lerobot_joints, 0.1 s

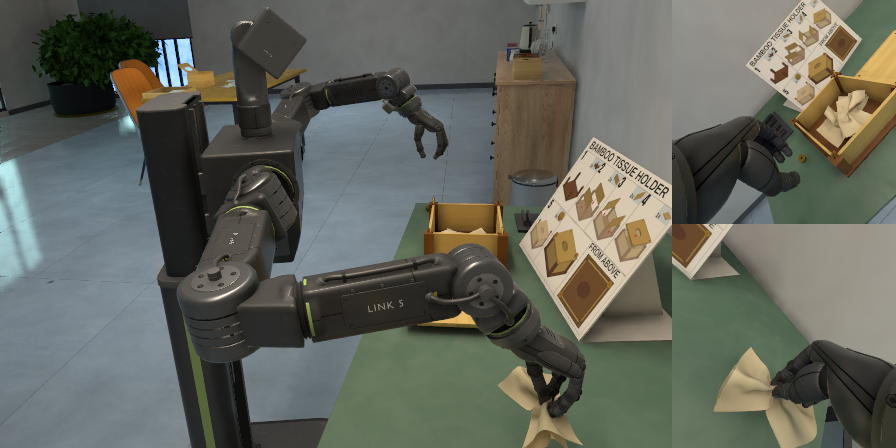R joints 113 99 -108 101 82 -59 8, 444 -533 112, 0 0 -100, 100 -9 0, 0, tips 12 36 105, 20 42 106, 2 42 105, -10 38 103, -23 40 92. L joints -26 99 42 121 96 -63 16, 448 308 206, 0 -1 -100, -92 39 0, 20, tips 12 -23 104, 18 -55 106, 3 -56 106, -11 -56 102, -23 -58 92. Torso joints 596. Base. Camera 191 -1106 592, 0 93 -37, 100 -3 -6
{"right_j1.pos": 113.5, "right_j2.pos": 99.0, "right_j3.pos": -107.8, "right_j4.pos": 100.8, "right_j5.pos": 82.1, "right_j6.pos": -59.2, "right_j7.pos": 8.5, "right_grip.pos": 0, "right_thumb_x.pos": 12.4, "right_thumb_y.pos": 35.6, "right_thumb_z.pos": 105.2, "right_index_x.pos": 19.8, "right_index_y.pos": 42.3, "right_index_z.pos": 105.6, "right_middle_x.pos": 1.9, "right_middle_y.pos": 41.6, "right_middle_z.pos": 105.5, "right_ring_x.pos": -10.4, "right_ring_y.pos": 38.0, "right_ring_z.pos": 102.5, "right_little_x.pos": -23.2, "right_little_y.pos": 39.8, "right_little_z.pos": 91.7, "left_j1.pos": -25.5, "left_j2.pos": 98.8, "left_j3.pos": 42.0, "left_j4.pos": 121.2, "left_j5.pos": 95.9, "left_j6.pos": -63.5, "left_j7.pos": 16.2, "left_grip.pos": 25, "left_thumb_x.pos": 12.2, "left_thumb_y.pos": -22.8, "left_thumb_z.pos": 104.3, "left_index_x.pos": 17.8, "left_index_y.pos": -55.4, "left_index_z.pos": 105.6, "left_middle_x.pos": 3.1, "left_middle_y.pos": -55.6, "left_middle_z.pos": 105.6, "left_ring_x.pos": -10.7, "left_ring_y.pos": -55.9, "left_ring_z.pos": 101.9, "left_little_x.pos": -23.3, "left_little_y.pos": -57.8, "left_little_z.pos": 92.1, "t1.pos": 595.9, "forward.pos": 0.0, "left.pos": 0.0, "turn_left.pos": 0.0}

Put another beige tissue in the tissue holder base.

{"right_j1.pos": 113.8, "right_j2.pos": 98.6, "right_j3.pos": -106.5, "right_j4.pos": 102.5, "right_j5.pos": 81.5, "right_j6.pos": -61.2, "right_j7.pos": 10.7, "right_grip.pos": 0, "right_thumb_x.pos": 15.3, "right_thumb_y.pos": 59.4, "right_thumb_z.pos": 94.6, "right_index_x.pos": 16.1, "right_index_y.pos": 29.1, "right_index_z.pos": 99.8, "right_middle_x.pos": 3.7, "right_middle_y.pos": 34.4, "right_middle_z.pos": 101.7, "right_ring_x.pos": -10.4, "right_ring_y.pos": 38.0, "right_ring_z.pos": 102.5, "right_little_x.pos": -23.2, "right_little_y.pos": 39.7, "right_little_z.pos": 91.7, "left_j1.pos": -25.5, "left_j2.pos": 98.8, "left_j3.pos": 42.0, "left_j4.pos": 121.2, "left_j5.pos": 95.9, "left_j6.pos": -63.5, "left_j7.pos": 16.2, "left_grip.pos": 25, "left_thumb_x.pos": 12.4, "left_thumb_y.pos": -23.2, "left_thumb_z.pos": 105.1, "left_index_x.pos": 17.8, "left_index_y.pos": -55.2, "left_index_z.pos": 105.5, "left_middle_x.pos": 3.1, "left_middle_y.pos": -55.6, "left_middle_z.pos": 105.9, "left_ring_x.pos": -10.7, "left_ring_y.pos": -55.9, "left_ring_z.pos": 101.9, "left_little_x.pos": -23.2, "left_little_y.pos": -58.0, "left_little_z.pos": 92.1, "t1.pos": 595.9, "forward.pos": 0.0, "left.pos": 0.0, "turn_left.pos": 0.0}
